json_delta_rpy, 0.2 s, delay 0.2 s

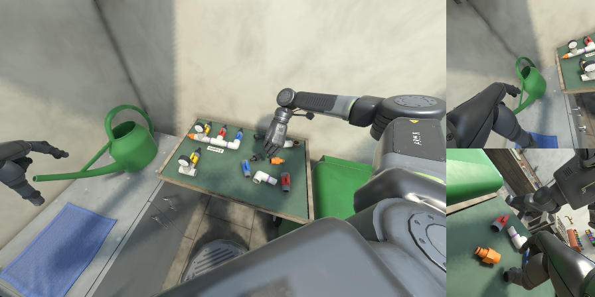R 377 -360 97, 11 18 -98, -85 53 0, 25, tips 15 19 124, 15 74 125, 7 43 74, -10 40 66, -21 39 59. L 370 288 296, 9 -1 -100, -99 13 -9, 96, tips 15 12 123, 24 -106 124, 6 -106 125, -10 -40 66, -22 -39 60. Base. Head -20 49. Camera 64 -27 599, 61 -23 -76, -35 -94 0

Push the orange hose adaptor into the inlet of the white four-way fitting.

{"right": {"position": {"x": -3.4, "y": -6.4, "z": -0.1}, "rotation": {"roll": -0.1, "pitch": -0.1, "yaw": 2.0}}, "left": {"position": {"x": 0.1, "y": 19.8, "z": 20.4}, "rotation": {"roll": 0.3, "pitch": 1.5, "yaw": 2.3}}}
